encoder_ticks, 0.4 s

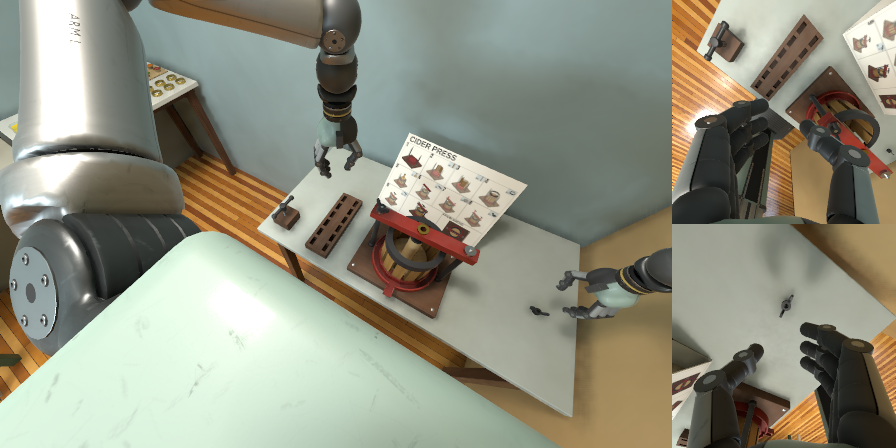R joints 92 46 -123 67 -61 13 -103, 589 -438 160, -1 1 -100, -80 -60 0, 42, tips 0 -33 145, 23 27 147, 0 27 147, -23 26 147. L joints 129 45 -129 112 -71 21 -81, 500 270 373, 0 0 -100, 61 -80 1, 36, tips 0 28 145, 23 -26 147, 0 -26 146, -23 -25 146. Torso joints 847. Base. Camera 115 36 799, 45 28 -85, 52 -85 0
3099,2573,648,2816,1351,2201,881,42,0,-33,145,23,27,147,0,27,147,-23,26,147,3516,2556,583,3322,1243,2287,1127,36,0,28,145,23,-26,147,0,-26,146,-23,-25,146,847,0,0,2048

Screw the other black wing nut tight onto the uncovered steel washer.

2969,2517,699,2656,1395,2208,1073,36,0,-29,145,23,26,147,0,25,147,-23,26,146,3516,2556,583,3322,1243,2287,1127,36,0,27,144,23,-26,147,0,-26,146,-23,-26,147,847,0,0,2048
